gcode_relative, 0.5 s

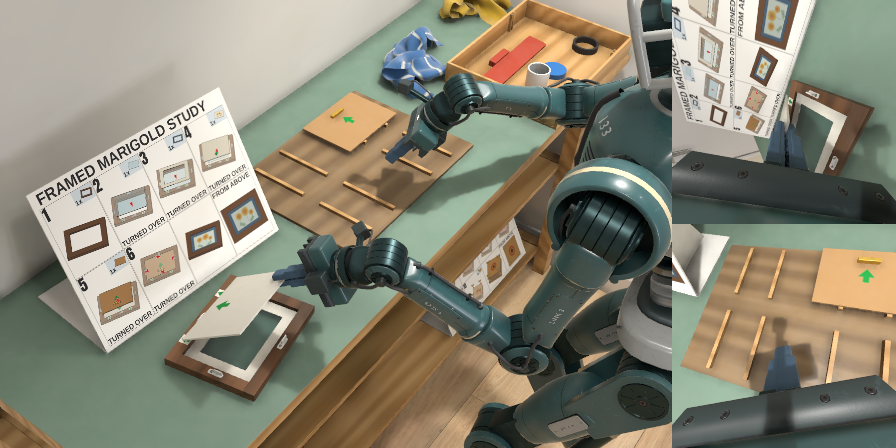R 534 -54 877, 54 20 -82, 34 -94 -1, 0. L 512 379 908, 84 15 -52, -53 2 -85, 2. Base. Camera -117 1327 2073, 36 -64 -67, -85 -52 4

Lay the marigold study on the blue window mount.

T2 G91 G1 X2.9 Y-1.2 Z-28.0 A0.0 B0.0 C0.0 S0.0
